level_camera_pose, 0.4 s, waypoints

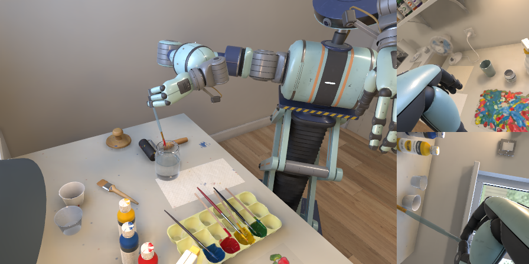R -118 406 753, -85 44 28, -36 -10 -93, 0, tips 18 38 106, 19 52 108, 6 45 63, -10 42 56. L 325 263 443, 0 100 0, 21 0 98, 96, tips 15 12 123, 21 -106 124, 4 -106 125, -13 -107 122. Camera 680, 4 56 83, 100 -7 0
R471601438415544528464490407000t500500500i500500500m500500500r500500500 L581566361500600500521500598096t500500500i500500500m500500500r500500500

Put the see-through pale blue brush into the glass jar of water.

R470601440412538528467492406000t501505498i501495497
